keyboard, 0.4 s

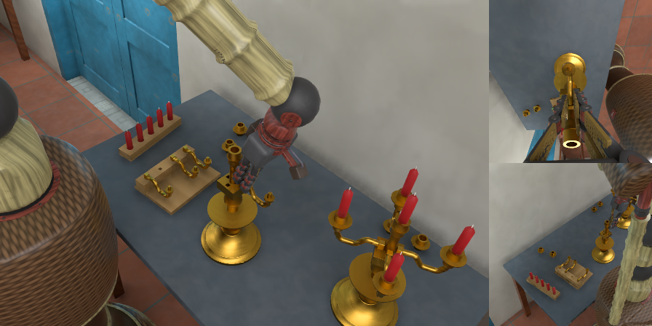R 36 699 673, -24 94 26, -73 0 -69, 11. Base. Camera 1700, 3 70 72, 100 -4 0

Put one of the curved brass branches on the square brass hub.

> w2 x11
